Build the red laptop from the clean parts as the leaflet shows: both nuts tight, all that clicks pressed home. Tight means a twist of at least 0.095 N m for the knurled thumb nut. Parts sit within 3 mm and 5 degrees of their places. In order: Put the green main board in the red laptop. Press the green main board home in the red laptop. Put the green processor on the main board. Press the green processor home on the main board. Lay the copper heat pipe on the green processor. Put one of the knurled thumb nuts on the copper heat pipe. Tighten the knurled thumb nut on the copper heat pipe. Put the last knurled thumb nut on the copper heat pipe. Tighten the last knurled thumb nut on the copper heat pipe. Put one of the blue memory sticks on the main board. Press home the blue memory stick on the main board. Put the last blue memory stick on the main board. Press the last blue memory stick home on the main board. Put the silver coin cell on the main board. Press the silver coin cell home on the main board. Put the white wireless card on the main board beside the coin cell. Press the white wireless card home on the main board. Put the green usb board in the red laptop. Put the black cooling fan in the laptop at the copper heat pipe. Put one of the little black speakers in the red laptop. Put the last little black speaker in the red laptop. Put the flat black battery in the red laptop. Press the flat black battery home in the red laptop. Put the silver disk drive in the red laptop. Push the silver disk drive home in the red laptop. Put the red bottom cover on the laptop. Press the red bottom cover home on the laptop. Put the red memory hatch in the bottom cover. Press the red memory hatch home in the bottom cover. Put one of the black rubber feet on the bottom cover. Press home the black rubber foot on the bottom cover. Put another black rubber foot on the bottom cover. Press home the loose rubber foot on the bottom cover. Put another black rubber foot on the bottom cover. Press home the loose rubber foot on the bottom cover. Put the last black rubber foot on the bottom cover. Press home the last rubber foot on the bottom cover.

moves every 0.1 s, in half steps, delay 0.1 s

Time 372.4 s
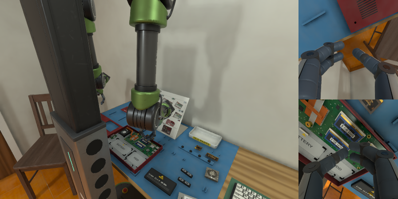C524 R501641419472596497596527491004t500489644i512511645m488510645e492557352 L387633532500600500405500469015t500516646i512484647m488484646e418558455

R587506427488580519500
R583508432489580517500
R577510433489580517500t500498501m500502501
R574510436490580515500
R569510438489580513500
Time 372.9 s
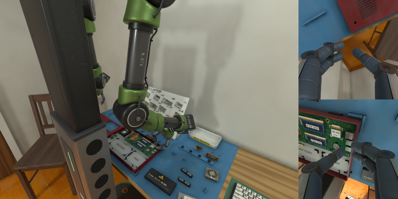C524 R518642406461592511571537440012t500485645i512514646m488514646e482556359 L387633532500600500405500469015t500516646i512484647m488484646e418558454

R563508440488580510500
R555506442487582505500
R548506443487582500500
R540502446485582495500
R536500451485582490500
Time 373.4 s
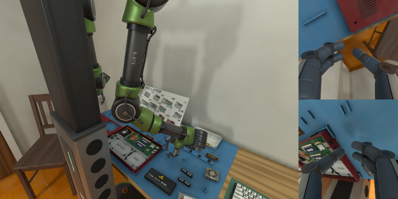C524 R529643395468591525524533409012t500485645i512514646m488514647e476555369 L387633532500600500405500469015t500516646i512484647m488484646e418558454

R532498453484580488500
R529496454483580485500
R528494456485580481500
R528494456486580480500
R532496453488580479500
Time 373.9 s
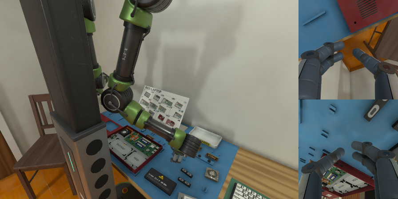C524 R535643387490596527478524406012t500485645i512514646m488514647e465550382 L387633532500600500405500469015t500516646i512484647m488484646e418558454

R537500452490580479500
R541510449491574482500
R542520451494564486500
R529528463496546489500
R515532478497528492500
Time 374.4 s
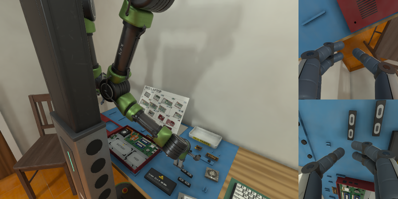C524 R543644378514597520436525427012t500485645i512514646m488514647e464547393 L387633532500600500405500469015t500516646i512484647m488484646e418558454

R505524489
hold
hold
hold
hold
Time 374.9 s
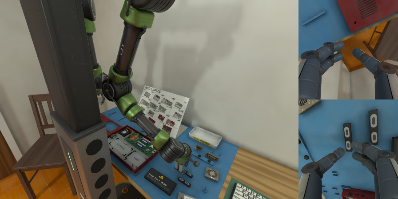C524 R545648376519597518431526432012t500485645i512514646m488514647e465547393 L387633532500600500405500469015t500516646i512484647m488484646e418558454

R502512501
R504524502502500501500
R504530502
R503528499
R501522498
